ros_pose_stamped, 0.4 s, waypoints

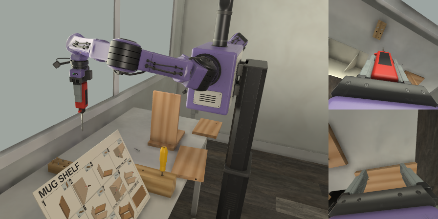R 212 -458 847, 0 0 -100, 1 -100 0, 90. L 546 280 1101, 0 -1 -100, 26 -97 1, 46. Base. Camera -110 1179 1458, 29 -89 -34, -94 -33 7
right_pose: {position: {x: 0.2116, y: -0.4576, z: 0.8466}, orientation: {x: -1.000, y: -0.003, z: 0.001, w: 0.000}}
right_gripper: {position: 0.0905}
left_pose: {position: {x: 0.5465, y: 0.2798, z: 1.1013}, orientation: {x: 0.991, y: 0.131, z: -0.003, w: 0.004}}
left_gripper: {position: 0.0460}
base: {forward: 0.0000, left: 0.0000, turn_left: 0.000}

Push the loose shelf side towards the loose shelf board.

right_pose: {position: {x: 0.2113, y: -0.4577, z: 0.8466}, orientation: {x: -1.000, y: -0.003, z: 0.001, w: 0.000}}
left_pose: {position: {x: 0.6127, y: 0.3173, z: 1.0221}, orientation: {x: 0.992, y: 0.127, z: 0.002, w: 0.000}}
left_gripper: {position: 0.0360}
